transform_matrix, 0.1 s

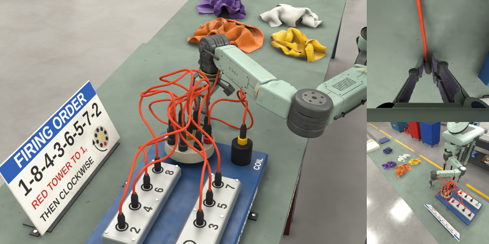R 690 183 25, 14 0 -99, 2 100 0, 19. Base. Camera 154 1399 911, 36 -74 -57, -90 -44 0
matrix: -0.990 0.023 0.136 0.690 0.023 1.000 -0.001 0.183 -0.136 0.002 -0.991 0.025; gripper: 0.019
base: 0.000 0.000 0.000

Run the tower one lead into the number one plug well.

matrix: -0.990 0.023 0.136 0.691 0.023 1.000 -0.001 0.183 -0.136 0.002 -0.991 0.025; gripper: 0.000
